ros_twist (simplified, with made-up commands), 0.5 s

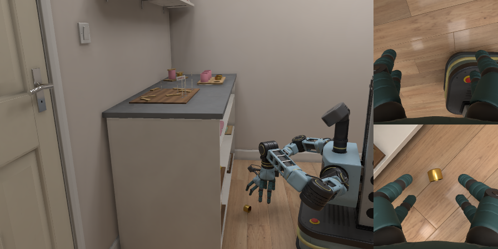R 520 -240 178, 44 -23 -87, -54 -84 -5, 66, tips 19 -42 131, 19 41 131, -19 41 131, -19 -41 131. L 349 290 450, 0 0 -100, 0 -100 0, 112, tips 19 66 131, 19 -66 131, -19 -66 131, -19 66 131. Base. Camera 133 1652 1171, 39 -88 -27, -92 -40 -4

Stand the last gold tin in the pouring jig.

right_twist: {linear: {x: 0.051, y: -0.010, z: -0.145}, angular: {x: -0.25, y: -0.35, z: 0.31}}
right_gripper: {position: 0.066}
right_thumb: {thumb_x: 0.000, thumb_y: 0.000, thumb_z: 0.000}
right_index: {index_x: 0.000, index_y: 0.000, index_z: 0.000}
right_middle: {middle_x: 0.000, middle_y: 0.000, middle_z: 0.000}
right_ring: {ring_x: 0.000, ring_y: 0.000, ring_z: 0.000}
left_twist: {linear: {x: 0.000, y: 0.000, z: 0.000}, angular: {x: 0.00, y: 0.00, z: 0.00}}
left_gripper: {position: 0.112}
left_thumb: {thumb_x: 0.000, thumb_y: 0.000, thumb_z: 0.000}
left_index: {index_x: 0.000, index_y: 0.000, index_z: 0.000}
left_middle: {middle_x: 0.000, middle_y: 0.000, middle_z: 0.000}
left_ring: {ring_x: 0.000, ring_y: 0.000, ring_z: 0.000}
cmd_vel: {linear: {x: 0.000, y: 0.000}, angular: {z: 0.000}}
